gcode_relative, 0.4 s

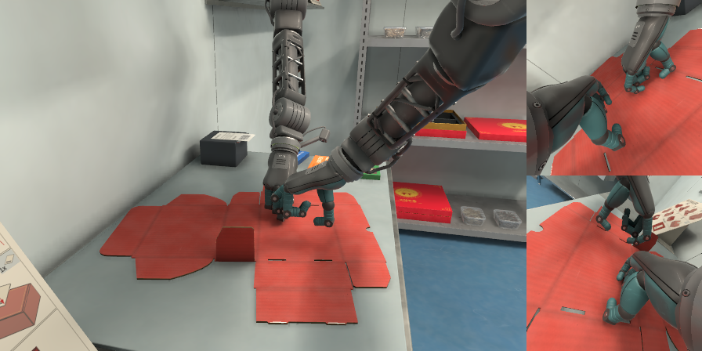R 76 -68 856, -1 0 -100, 25 97 0, 25, tips 17 19 106, 16 74 107, 6 44 74, -10 40 66. L 51 45 898, 11 -2 -99, -96 24 -11, 28, tips 16 -17 106, 16 -76 107, 6 -44 75, -10 -40 66. Base. Camera 106 733 1254, 2 -94 -35, -100 -2 0

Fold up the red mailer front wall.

T1 G91 G1 X0.0 Y0.0 Z0.0 A0.0 B0.0 C0.0 S37.9
T1 M100 (index) 0.8 -1.4 0.5
T2 G91 G1 X-56.0 Y-0.8 Z22.1 A0.4 B0.0 C0.0 S27.8
